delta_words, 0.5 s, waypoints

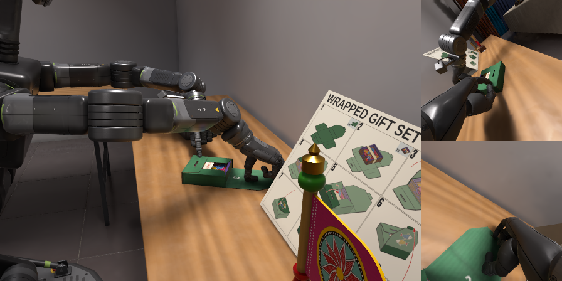R 138 452 875, 5 100 0, 100 -5 -1, 22, tips 17 21 106, 17 72 107, 6 44 74, -10 41 66, -21 39 60. L -41 424 1034, 5 98 -20, -25 21 94, 0, tips 33 -78 95, 29 -110 122, 6 -40 64, -10 -38 58, -22 -37 55. Base. Camera 1211, -1 35 94, 100 2 0

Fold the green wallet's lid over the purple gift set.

R right 13 down 1 near 3 tipleft 6 open 1t500500501i500502500m500500500r500500500l501500499 L left 1 down 9 away 2 tipaway 2 tipleft 1t500500500i498510504m500500501r500500500l500500501 B500500500
